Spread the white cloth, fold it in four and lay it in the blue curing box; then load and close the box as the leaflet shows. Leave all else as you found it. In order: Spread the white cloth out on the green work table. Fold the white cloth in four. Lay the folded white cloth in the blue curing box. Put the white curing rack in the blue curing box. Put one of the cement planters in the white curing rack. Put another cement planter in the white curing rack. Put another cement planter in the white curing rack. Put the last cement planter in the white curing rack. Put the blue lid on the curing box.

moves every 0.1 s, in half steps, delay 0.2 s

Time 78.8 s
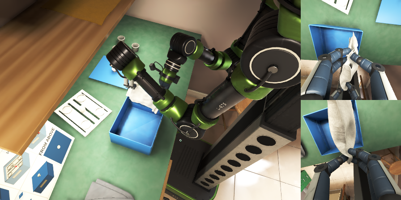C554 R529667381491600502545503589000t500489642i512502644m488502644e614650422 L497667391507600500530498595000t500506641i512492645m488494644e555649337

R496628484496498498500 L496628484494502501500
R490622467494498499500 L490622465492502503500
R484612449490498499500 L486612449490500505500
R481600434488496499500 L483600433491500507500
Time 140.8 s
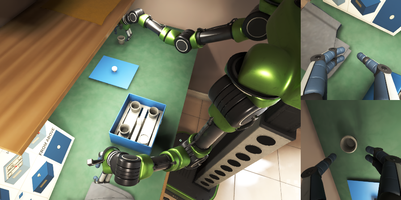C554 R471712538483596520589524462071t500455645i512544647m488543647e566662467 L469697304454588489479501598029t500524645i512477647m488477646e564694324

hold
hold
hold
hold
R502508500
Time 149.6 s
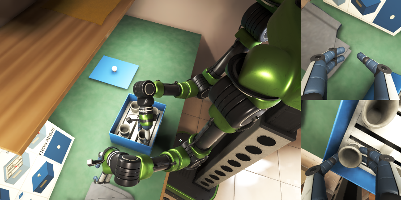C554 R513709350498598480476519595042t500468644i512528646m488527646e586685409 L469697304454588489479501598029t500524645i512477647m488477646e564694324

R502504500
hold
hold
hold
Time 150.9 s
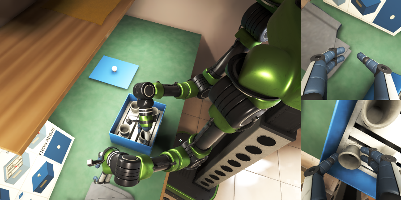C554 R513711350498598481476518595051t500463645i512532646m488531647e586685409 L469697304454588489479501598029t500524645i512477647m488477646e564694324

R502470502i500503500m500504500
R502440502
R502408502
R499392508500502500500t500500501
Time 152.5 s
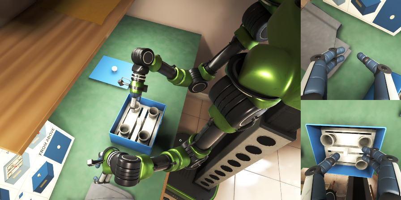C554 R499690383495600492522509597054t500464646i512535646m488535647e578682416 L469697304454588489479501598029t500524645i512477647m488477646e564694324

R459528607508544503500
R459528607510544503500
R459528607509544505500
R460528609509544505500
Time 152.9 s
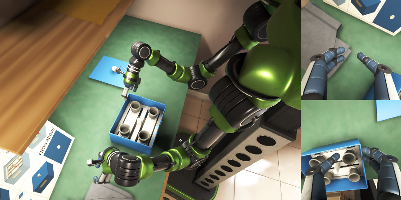C554 R492695402493600499547505588054t500464646i512535646m488535647e579683422 L469697304454588489479501598029t500524645i512477647m488477646e564694324

R460528609509544505500
R460526609509544507500
R459526607509544507500
R459528607509544509500
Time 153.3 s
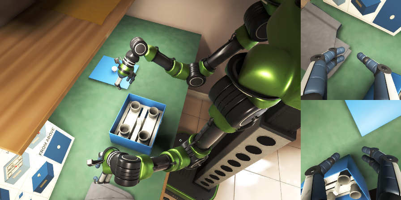C554 R484701421491599506569502573054t500464646i512535646m488535647e579683427 L469697304454588489479501598029t500524645i512477647m488477646e564694324

R460528609507544509500
R460528609507544511500
R459528607507544511500
R459528607507542511500
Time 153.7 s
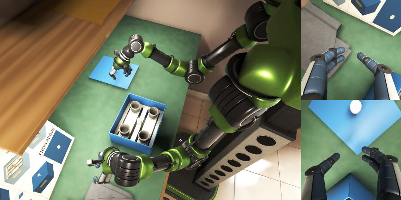C554 R477706441489599512586503551054t500464646i512535646m488535647e578682431 L469697304454588489479501598029t500524645i512477647m488477646e564694324

R459526607507542511500
R464524594505538511500
R472518574505530510500
R483510548505520508500
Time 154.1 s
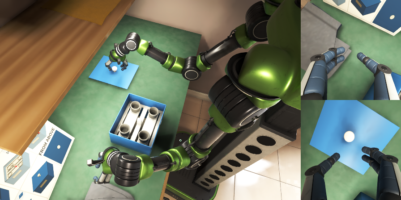C554 R469711460488597519596507528054t500464646i512535646m488535647e575680435 L469697304454588489479501598029t500524645i512477647m488477646e564694324

R492504523
hold
R502498502500500502500
hold
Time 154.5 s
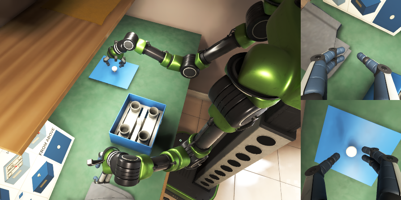C554 R466713468487596523598510517054t500464646i512535646m488535647e573678438 L469697304454588489479501598029t500524645i512477647m488477646e564694324

hold
R502508500
R502518500
R502532500
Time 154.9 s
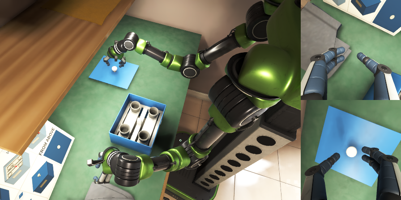C554 R466713468486596523598510517054t500464646i512535646m488535647e573679438 L469697304454588489479501598029t500524645i512477647m488477646e564694324

R502542502t500505500i500496500m500496500
R502540502i500495500m500495500
R502532502t500506500i500495500m500495500
Rt500506500i500495500m500495500
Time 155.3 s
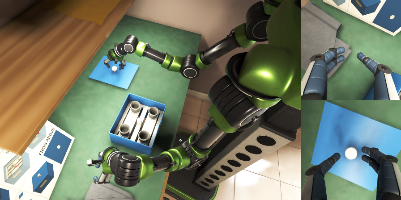C554 R466719468486596523598510517050t500466646i512533646m488533647e574679438 L469697304454588489479501598029t500524645i512477647m488477646e564694324

R502506500t500506500i500495500m500495500
R502500500t500506500i500495500m500495500
Rt500506500i500495500m500495500
Rt500506500i500495500m500495500
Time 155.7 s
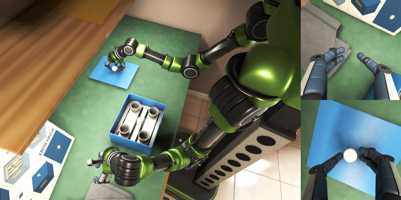C554 R466722468486596523598510517036t500473646i512527646m488527647e574679437 L469697304454588489479501598029t500524645i512477647m488477646e564694324

Rt500500499i500495500m500495500
Ri500495500m500495500
Rt500506498i500498499m500497499
Rt500516495i500493497m500492497
Rt500524491i500487495m500487495
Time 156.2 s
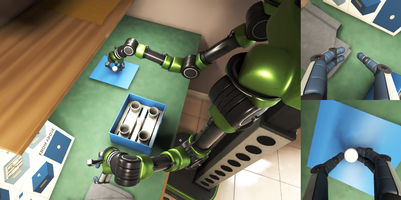C554 R466722468486596523598510517028t500476645i512522647m488521647e574679437 L469697304454588489479501598029t500524645i512477647m488477646e564694324

R502490502t500524490i500483494m500483494
R502482502t500522491
R502468500i500482494m500482493
R502460500
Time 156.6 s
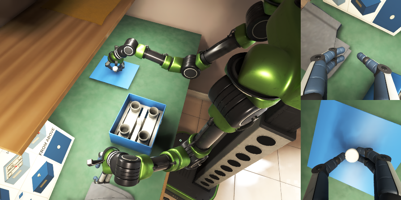C554 R466722468486596523598510517023t500481644i512522646m488521646e574679437 L469697304454588489479501598029t500524645i512477647m488477646e564694324

R502460500
R502468500
R504480500
hold
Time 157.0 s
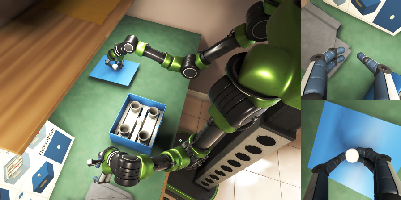C554 R466717468486596523598510517023t500481644i512522646m488520646e574679438 L469697304454588489479501598029t500524645i512477647m488477646e564694324

hold
hold
R502478500
R502456500
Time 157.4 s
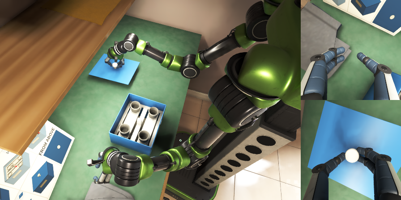C554 R466715468486596523598510517023t500481644i512522646m488520646e573679438 L469697304454588489479501598029t500524645i512477647m488477646e564694324

R504424496
R507404489498496500500
R513406474498488500500
R523422455498480498500
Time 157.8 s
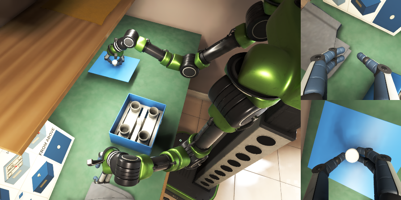C554 R466707468486596523598510517023t500481644i512522646m488520646e572678438 L469697304454588489479501598029t500524645i512477647m488477646e564694324

R533450434498470496500
R539470417496462496500
R542484409496458496500
R544486405496456496500
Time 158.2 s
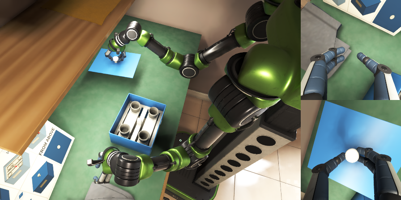C554 R469694459484597519595510530023t500481644i512522646m488520646e572678437 L469697304454588489479501598029t500524645i512477647m488477646e564694324

R546490404496456498500
R546490404496456498500
R546490404498456498500
R544488403498454500500
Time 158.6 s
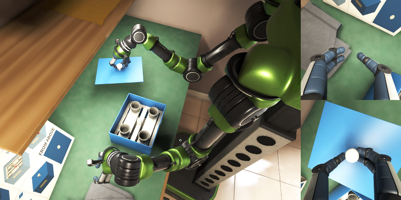C554 R477692442481597513584509553023t500481644i512522646m488520646e576681433 L469697304454588489479501598029t500524645i512477647m488477646e564694324

R544490403498454500500
R544490403496456502500
R546490404496456502500
R546490404498456502500
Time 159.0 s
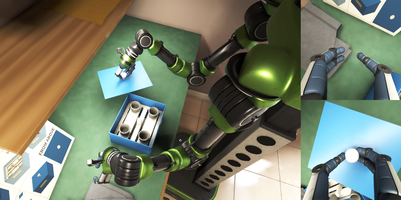C554 R484691425478597506566510574023t500481644i512522646m488520646e581684429 L469697304454588489479501598029t500524645i512477647m488477646e564694324

R546490404498456504500
R544490405498456504500t500520492i500481493
R544488405499456506500
R544490405499456506500
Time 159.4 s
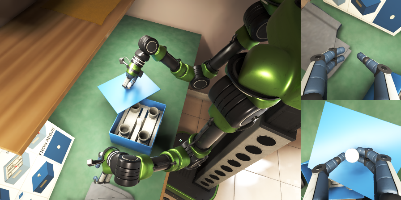C554 R491690407475597500544512589022t500481644i512522646m488520646e584686425 L469697304454588489479501598029t500524645i512477647m488477646e564694324

R546490404501456506500
R546490404501456508500
R546490404501456508500
R544490405501456508500
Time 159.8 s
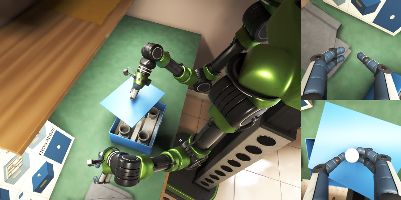C554 R499688390473596493518512598022t500481644i512522646m488520646e587687421 L469697304454588489479501598029t500524645i512477647m488477646e564694324

R541498413501460508500
R534508428501466508500
R525518455499478506500
R514522478
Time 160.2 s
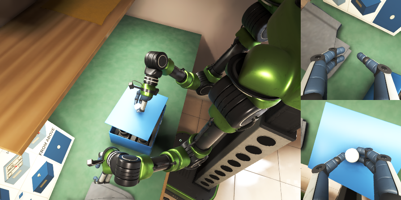C554 R505688373470595487492512599022t500481644i512522646m488520646e589687417 L469697304454588489479501598029t500524645i512477647m488477646e564694324

R506516495
hold
hold
hold
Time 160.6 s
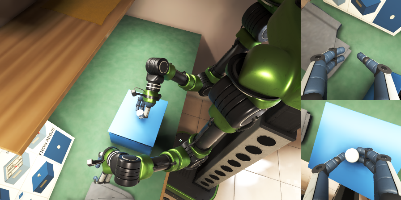C554 R507691369469594484485512598022t500481644i512522646m488520646e592688416 L469697304454588489479501598029t500524645i512477647m488477646e564694324

hold
R504502502
R504506502
R502512504498500502500
R502516504
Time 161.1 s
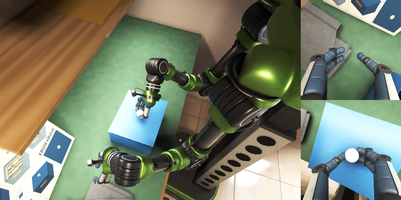C554 R507692369469594484485512598022t500481644i512522646m488520646e592688416 L469697304454588489479501598029t500524645i512477647m488477646e564694324

R502520504
R502520502500500502500
R502514500
R502510500
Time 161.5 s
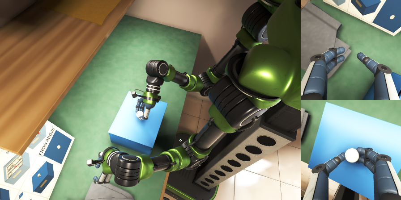C554 R507695369469593483485513598022t500481644i512522646m488520646e594689417 L469697304454588489479501598029t500524645i512477647m488477646e564694324

hold
hold
hold
R502506502
R502502502
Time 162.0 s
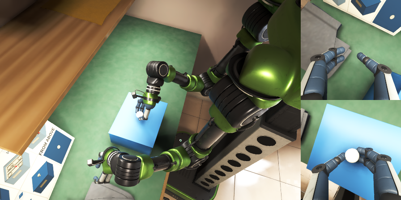C554 R507696369468593483485513598022t500481644i512522646m488519645e595689417 L469697304454588489479501598029t500524645i512477647m488477646e564694324

R502500502
R500500502
hold
R500502502
R502506502t500519493i500480492m500485495
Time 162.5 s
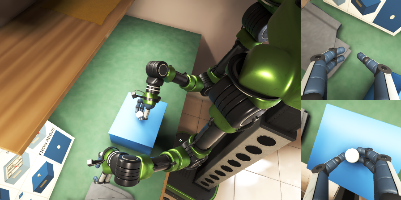C554 R507696369468593483485513598022t500481644i512522646m488519645e594689417 L469697304454588489479501598029t500524645i512477647m488477646e564694324

R502508502
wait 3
R500506502
R500502502
R500500502
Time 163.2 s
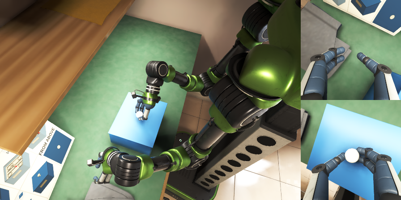C554 R507696369468593483485513598022t500481644i512521646m488519646e595689417 L469697304454588489479501598029t500524645i512477647m488477646e564694324

R500500502
R500498502
R502498502
R502500502
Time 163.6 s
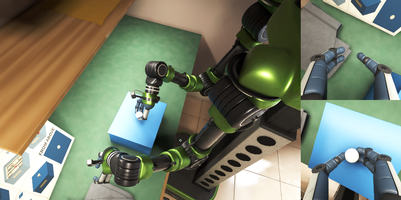C554 R507697370468593483485513598022t500481645i512521646m488519646e594689417 L469697304454588489479501598029t500524645i512477647m488477646e564694324

R500502502
R500504500
hold
hold
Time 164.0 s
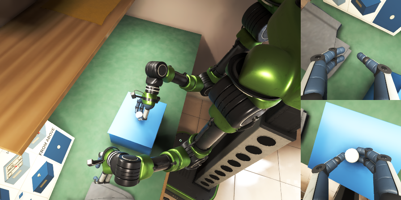C554 R507697370468593483485513598022t500481645i512521646m488519646e594689417 L469697304454588489479501598029t500524645i512477647m488477646e564694324

Rt500515495i500485495m500489496
Rt500505499i500495499m500496499
Rt500499500i500501500m500501500
Rt500498500i500502500m500502500
Rt500497500i500503500m500503500
R502502502t500496500i500504500m500504500
Rt500493500i500505500m500506500
Rt500495500i500502500
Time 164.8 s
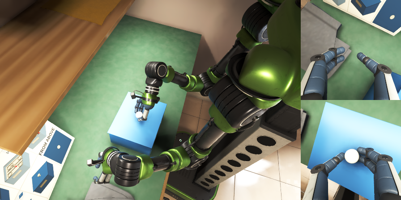C554 R506697370468593483485512598028t500478645i512524646m488522646e594689417 L469697304454588489479501598029t500524645i512477647m488477646e564694324

hold
Ri500500501
R504498502t500495500i500505500m500505500
R513488505t500489500i500511500m500511500
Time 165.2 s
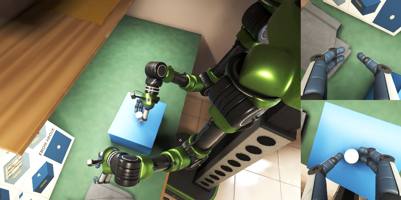C554 R506698370468593483485512598038t500472645i512527646m488527646e595689417 L469697304454588489479501598029t500524645i512477647m488477646e564694324

R523474510
R540454518i500506500
R553440524
R562430529
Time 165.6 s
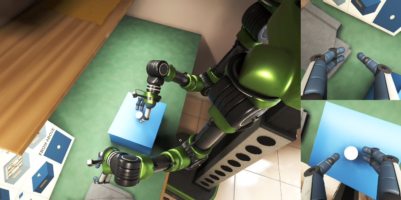C554 R509695371468593483485512598057t500462645i512537646m488536646e595689417 L469697304454588489479501598029t500524645i512477647m488477646e564694324

R562428529
R553440524
R538456518
R523474512
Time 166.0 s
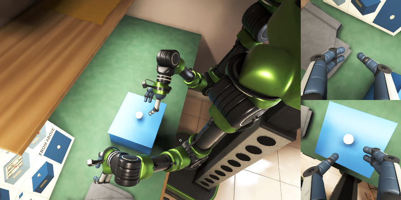C554 R519683375468593483485513598059t500461645i512537646m488538646e597690418 L469697304454588489479501598029t500524645i512477647m488477646e564694324

hold
hold
hold
hold
